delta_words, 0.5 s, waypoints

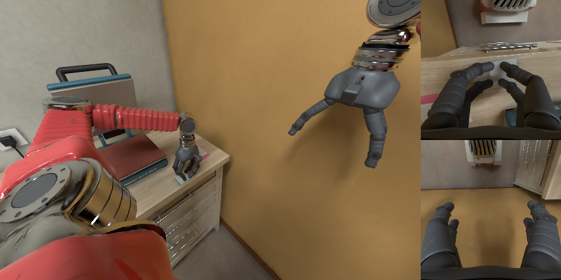R 268 194 271, 0 100 0, -67 0 74, 126, tips 18 -74 147, 18 74 147, -18 74 147, -18 -74 147. L -101 497 445, -7 99 -14, -78 -14 -60, 9, tips 18 23 147, 18 -2 143, -18 -2 142, -18 23 147. Camera 1420, 0 58 82, 100 0 0

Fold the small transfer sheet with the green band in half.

R right 0 tipaway 0 L left 12 down 4 away 14 tipaway 3 tipleft 2 open 1t500499500i500500500m500500500r500500500
